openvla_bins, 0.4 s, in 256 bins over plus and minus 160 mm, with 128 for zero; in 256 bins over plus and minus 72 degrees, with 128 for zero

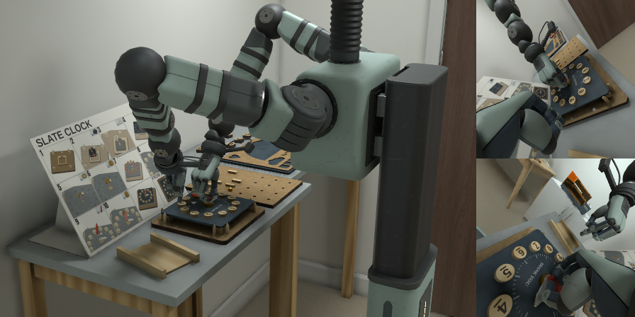R -77 105 1731, 2 94 35, -50 31 -81, 4, tips 15 27 91, 15 50 92, 6 38 53, -8 36 47. L -140 95 1598, -1 94 34, -6 34 -94, 0, tips 18 -37 67, 14 -40 105, 5 -36 62, -8 -34 55. Base. Camera 741, 0 -94 -34

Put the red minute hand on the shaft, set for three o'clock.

128 128 128 128 128 128 21 128 123 129 128 132 130 128 128 129 128 127 128 128 128 128 128 128 128 0 128 128 128 128 128 128 128 128 128 128 128 128 128 128 128
